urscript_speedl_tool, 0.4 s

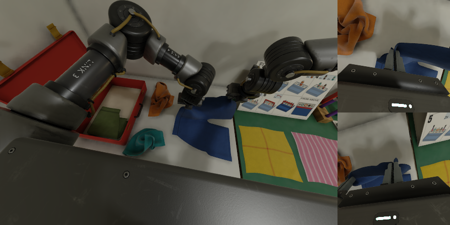R 311 437 365, 8 89 45, 98 0 -18, 4. L 108 511 379, 8 89 45, 98 0 -18, 4. Base. Head 10 58. Camera 1442, 0 85 53, 100 0 0

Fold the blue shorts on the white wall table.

speedl(in_tool([0.017, -0.001, 0.008, 0.00, 0.00, 0.00]), a=5) # right
rq_move(251) # right
speedl(in_tool([0.019, 0.001, 0.008, 0.00, 0.00, 0.00]), a=5) # left
rq_move(250) # left
set_base([-0.016, 0.000, -0.001])
set_head([0.00, 0.00])
